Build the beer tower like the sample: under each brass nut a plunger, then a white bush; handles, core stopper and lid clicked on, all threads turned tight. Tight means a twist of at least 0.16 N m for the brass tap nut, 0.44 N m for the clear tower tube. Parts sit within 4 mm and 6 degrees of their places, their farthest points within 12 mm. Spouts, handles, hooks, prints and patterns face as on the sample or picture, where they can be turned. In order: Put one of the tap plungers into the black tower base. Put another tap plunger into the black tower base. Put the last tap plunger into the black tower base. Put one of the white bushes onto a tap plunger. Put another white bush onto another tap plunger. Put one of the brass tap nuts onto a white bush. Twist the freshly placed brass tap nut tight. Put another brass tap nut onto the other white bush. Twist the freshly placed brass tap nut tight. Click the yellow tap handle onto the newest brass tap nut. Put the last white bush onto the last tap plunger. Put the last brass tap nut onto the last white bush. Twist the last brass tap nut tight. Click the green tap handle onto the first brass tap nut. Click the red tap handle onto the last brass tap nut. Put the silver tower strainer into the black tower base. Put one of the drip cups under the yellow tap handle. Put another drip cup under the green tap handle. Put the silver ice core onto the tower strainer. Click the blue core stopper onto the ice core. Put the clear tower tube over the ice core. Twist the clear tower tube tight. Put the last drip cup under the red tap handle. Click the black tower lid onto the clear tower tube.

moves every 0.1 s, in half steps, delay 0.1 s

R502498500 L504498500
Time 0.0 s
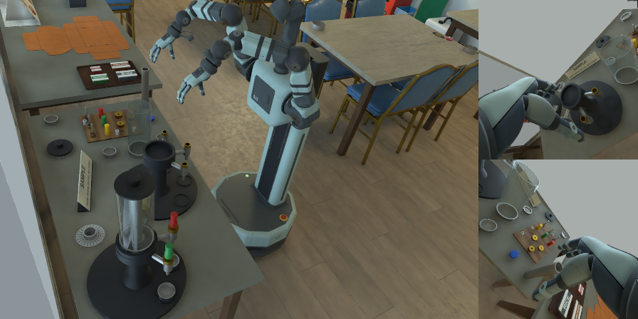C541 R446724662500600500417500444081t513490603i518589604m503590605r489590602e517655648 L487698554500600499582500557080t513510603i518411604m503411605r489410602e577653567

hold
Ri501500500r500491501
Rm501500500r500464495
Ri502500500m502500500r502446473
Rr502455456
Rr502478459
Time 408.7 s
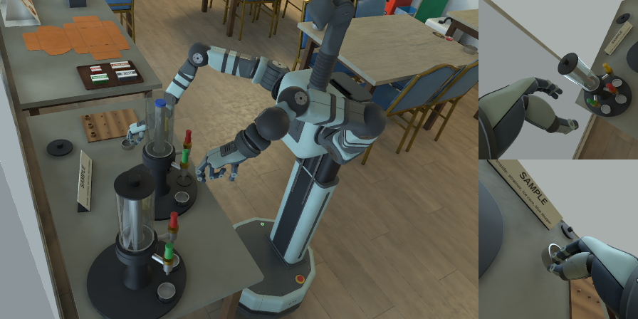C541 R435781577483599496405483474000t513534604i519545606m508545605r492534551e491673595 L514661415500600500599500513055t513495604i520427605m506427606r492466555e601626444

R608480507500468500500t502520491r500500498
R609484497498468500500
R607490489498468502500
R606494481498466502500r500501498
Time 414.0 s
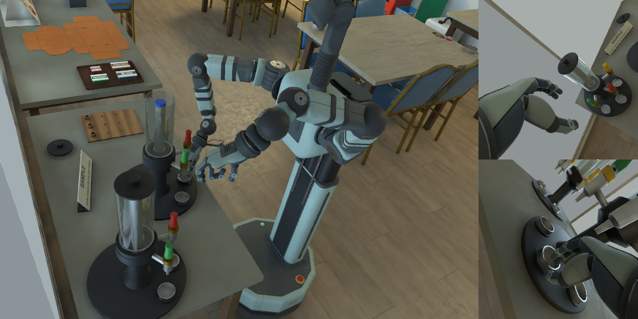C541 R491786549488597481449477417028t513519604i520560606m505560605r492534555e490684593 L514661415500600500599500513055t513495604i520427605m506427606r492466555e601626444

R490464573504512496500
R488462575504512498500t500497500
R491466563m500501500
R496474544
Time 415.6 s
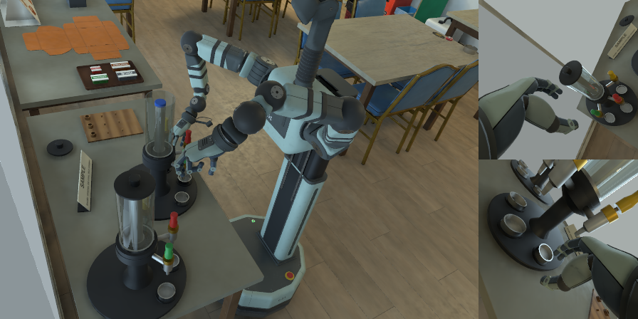C541 R469776573488598485441481421044t513511604i520567606m505567605r492534555e471673610 L494661420500600500599500513055t513495604i520427605m506427606r492466555e577626450

B547453500
B547453500
R502498500 B545455499
B541458500
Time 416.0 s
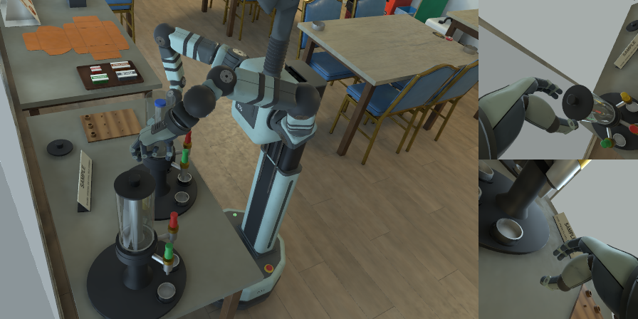C541 R443776581489598485441481421044t513511604i520567606m505567605r492534555e444673618 L468661428500600500599500513055t513495604i520427605m506427606r492466555e552626458

B536464500
B529471500
B521479499
B512488500
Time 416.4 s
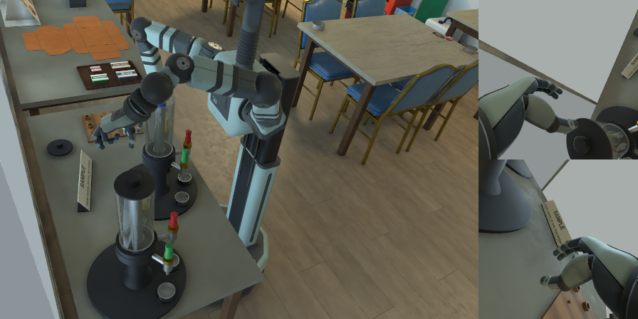C541 R423777587489598485441481421044t513511604i520567606m505567605r492534555e427673623 L447661435501600500599499513055t513495604i520427605m506427606r492466555e535626463

hold
hold
hold
hold
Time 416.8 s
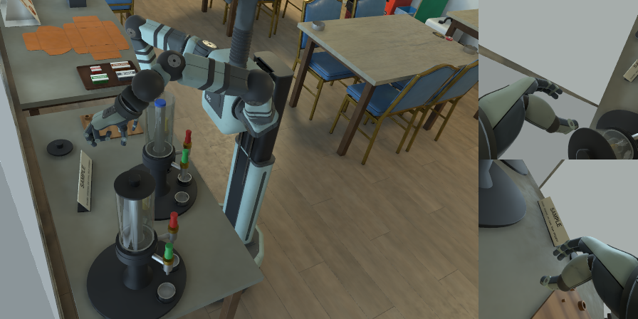C541 R421776588488598485441481422044t513511604i520567606m505567605r492534555e426673624 L447661434500600500599500513055t513495604i520427605m506427606r492466555e533626463

hold
hold
hold
hold
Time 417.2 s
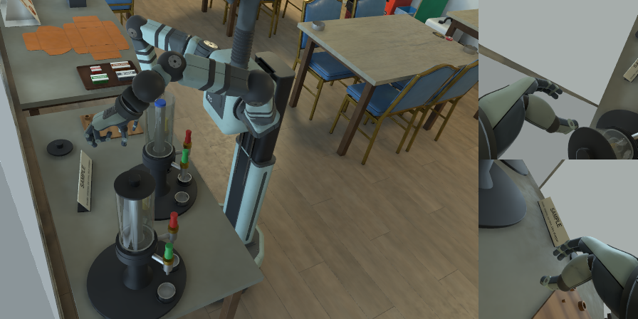C541 R420776588489598485441481421044t513511604i520567606m505567605r492534555e425673624 L445661435501600500599499513055t513495604i520427605m506427606r492466555e533626463

hold
hold
R479498490
R453498482500502500500
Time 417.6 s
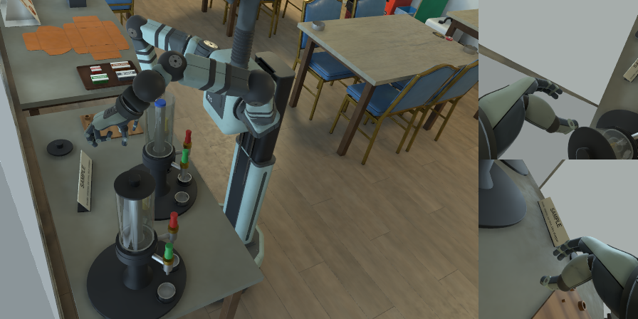C541 R421776588489598485441481422044t513511604i520567606m505567605r492534555e425672623 L446661435500600500599500513055t513495604i520427605m506427606r492466555e533626463

R428498472502508498500
R410500466504512496500
R401498466506516495500
R398498469506518495500
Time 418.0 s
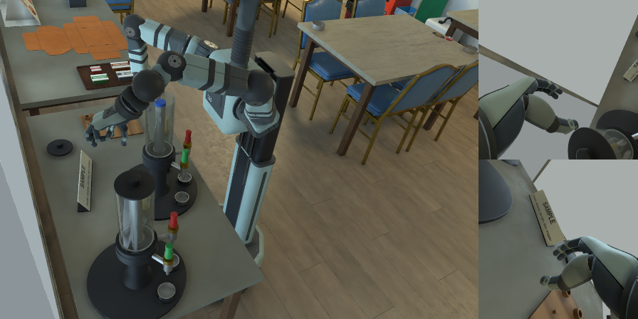C541 R404776582490599487436484425044t513511604i520567606m505567605r492534555e424668612 L446661435500600500599500513055t513495604i520427605m506427606r492466555e533626463

R396498471506520495500
R398502473506520495500
R398504473507522493500
R398504475507522493500
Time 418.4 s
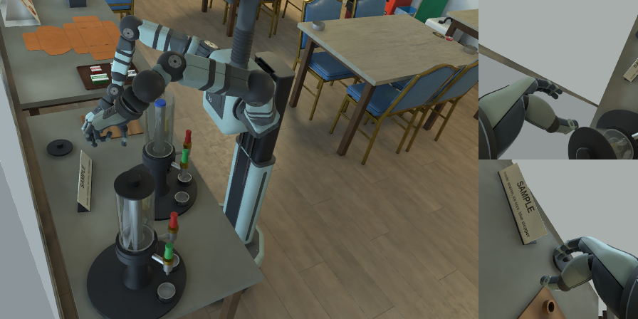C541 R382777576493600493426490434044t513511604i520567606m505567605r492534555e423667602 L446661435500600500599500513055t513495604i520427605m506427606r492466555e533626463

R398506475507522493500
R400508474505520492500
R412508477504518494500
R429506482504516496500
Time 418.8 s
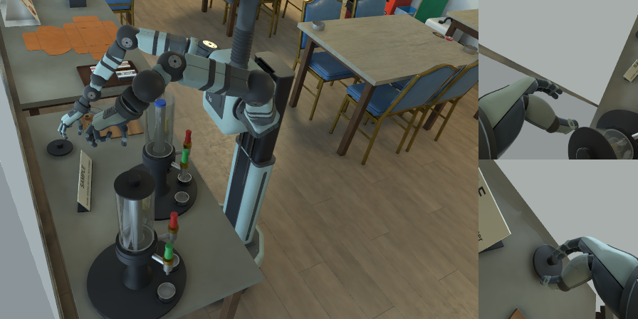C541 R360778571498600498416498445044t513511604i520567606m505567605r492534555e422677596 L446661435500600500599500513055t513495604i520427605m506427606r492466555e533626463

R457510488502512498500
R482514495
R496510502500502500500
hold
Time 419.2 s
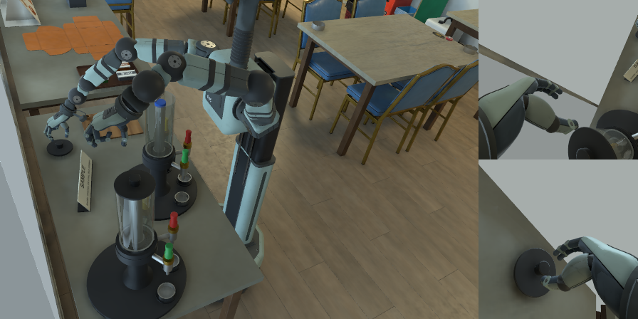C541 R352781569500600500413500451044t513511604i520567606m505567605r492534555e422684594 L446661435500600500599500513055t513495604i520427605m506427606r492466555e533626463

hold
hold
R502514500
R502530500
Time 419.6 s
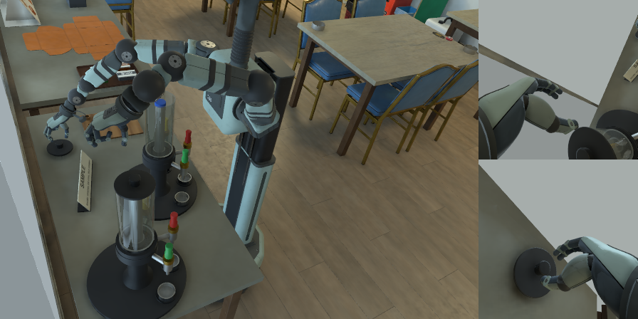C541 R352782569500600500413500451044t513511604i520567606m505567605r492534555e422685594 L446661435500600500599500513055t513495604i520427605m506427606r492466555e533626463

R502540500
R502536500t500502500i500498500m500498500
R504522500t500506500i500495500m500495500
R504508500t500509500i500491500m500491500
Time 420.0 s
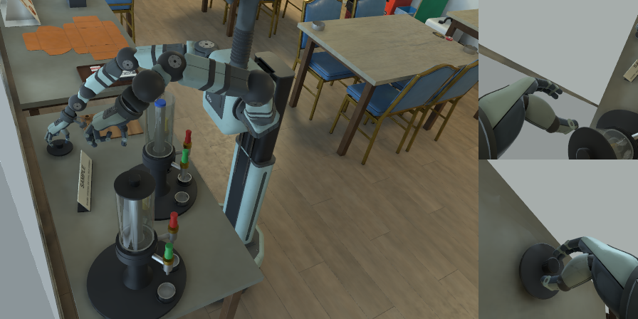C541 R352790569500600500413500451040t513513604i520566606m505566605r492534555e423694594 L446661435500600500599500513055t513495604i520427605m506427606r492466555e533626463

Rt500511500i500489500m500489500
Rt500511500i500489500m500489500
Rt500506500i500494500m500499500
Rt500502499i500498499m500498499
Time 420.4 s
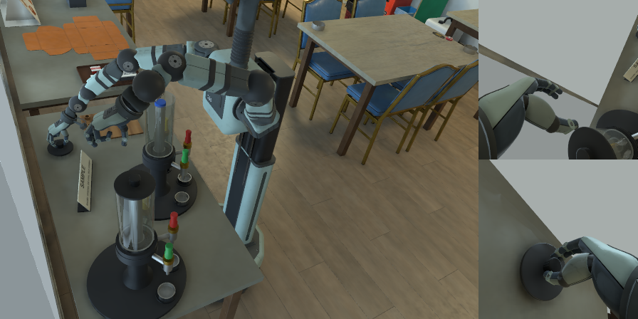C541 R352790569500600500413500451023t513520605i520556606m505557606r492534555e423694594 L446661435500600500599500513055t513495604i520427605m506427606r492466555e533626463

R502496500t501511497i499495498m500495498r500500499
R504484500t502518494i499491497m500490496r500500497
R506468499500496500500t502515496i499493498m500492497
R520448498500488502500t501515496i499491498m499492497
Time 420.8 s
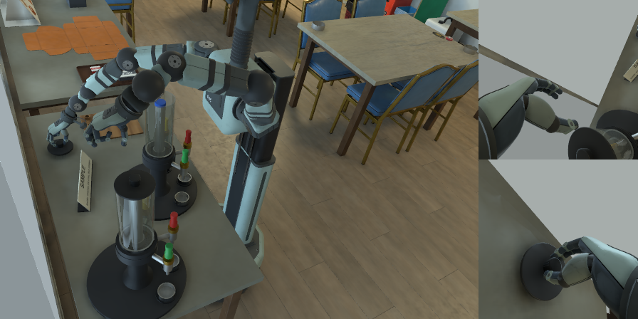C541 R352787569500600500413500450021t513522604i520556605m506556605r492534553e423691594 L446661435500600500599500513055t513495604i520427605m506427606r492466555e533626463

R535434493500480502500r500500498
R551418488500474500500t501517495m499491497r500500498
R561412485502470500500t502519494i498490497m500490496r500500498
R570410480500468500500t502521493i498489496m500489496r500500498
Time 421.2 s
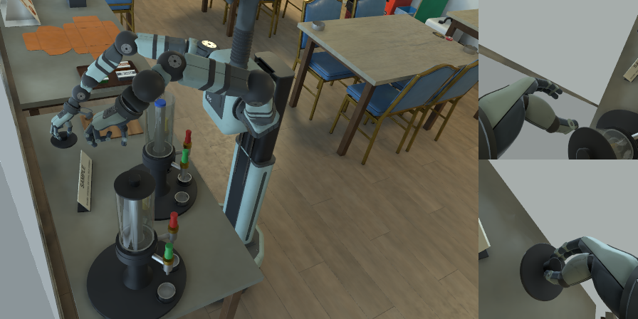C541 R361772566499600500423500436021t513522604i520555606m505556605r492534550e423671594 L446661435500600500599500513055t513495604i520427605m506427606r492466555e533626463

R574412476500468500500r500501498
R577416472500468498500r500501498
R579420470502468498500r500501498
R581426467502470500500e534426497
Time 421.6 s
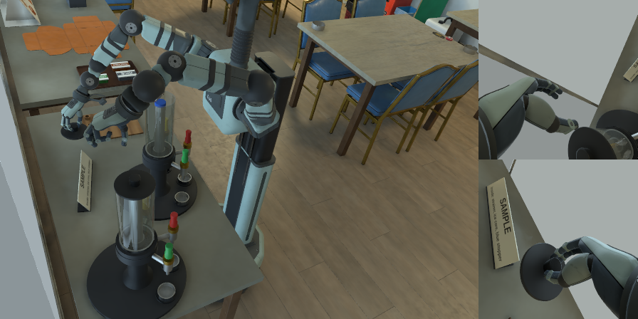C541 R377755561500600500439500421021t513522604i520555605m505556605r492535548e429651593 L446661435500600500599500513055t513495604i520427605m506427606r492466555e533626463

R579430466500472500500e536434497
R564442473500480500500
R548456482500488498500
R527474490500494498500
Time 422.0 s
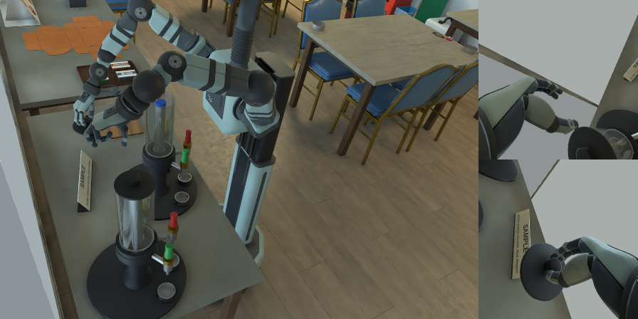C541 R390743555499600500452500412021t513522604i520555605m505556605r492535547e437639593 L446661435500600500599500513055t513495604i520427605m506427606r492466555e533626463

hold
hold
hold
hold
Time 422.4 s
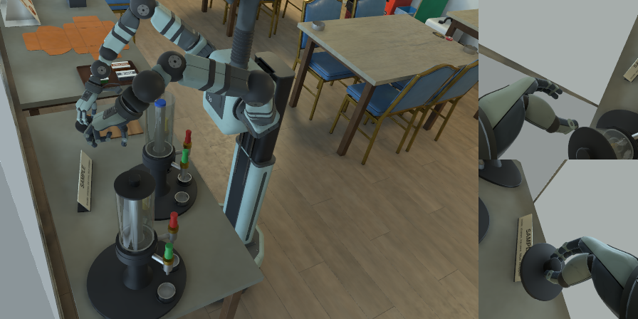C541 R391742554500600500453500412021t513522604i520555605m505556605r492535547e438638592 L446661435500600500599500513055t513495604i520427605m506427606r492466555e533626463

hold
R502492500 L504494502
R502480500e498486498 L504480502e494484499
R502464500e498468498 L502464502e494466499
R502452502e498458498 L502452502e492456501
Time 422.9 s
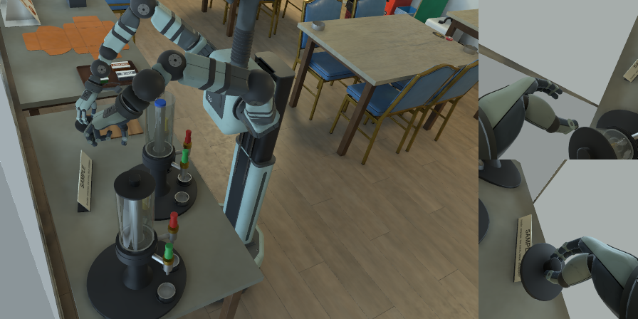C541 R391739554500600500453500412021t513522604i520555605m505556605r492535547e438634593 L446658435500600500599500513055t513495604i520427605m506427606r492466555e533622464

R502450502e500458498 L504452502e492458503
R502456502e498462498 L504458502e494460499
R502470500e494472498 L502472500e496468496
hold
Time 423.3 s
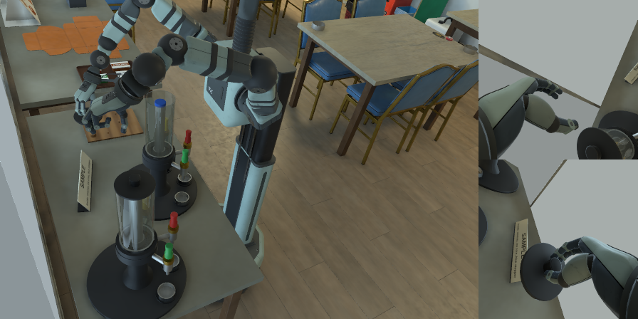C541 R391730554500600500453500412021t513522604i520555605m505556605r492535547e438625592 L446649435500600500599500513055t513495604i520427605m506427606r492466555e533614464

hold
hold
hold
hold
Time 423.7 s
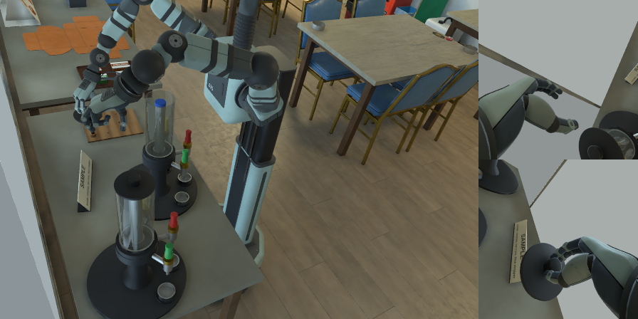C541 R391730554500600500453500412021t513522604i520555605m505556605r492535547e438625592 L446649434500600500599500513055t513495604i520427605m506427606r492466555e533613463

R515476491
R526452476500498500500 L504498502
R536428459500492500500
R542416449500484500500
